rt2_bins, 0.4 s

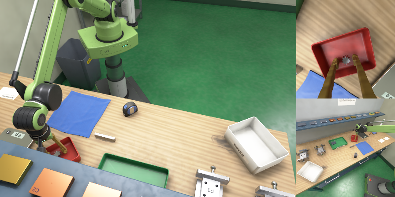R 800 -541 27, 0 0 -100, 2 -100 0, 46. Camera 1351 -375 837, -59 30 -75, 48 88 -2

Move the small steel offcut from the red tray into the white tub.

0 128 127 128 128 128 128 220
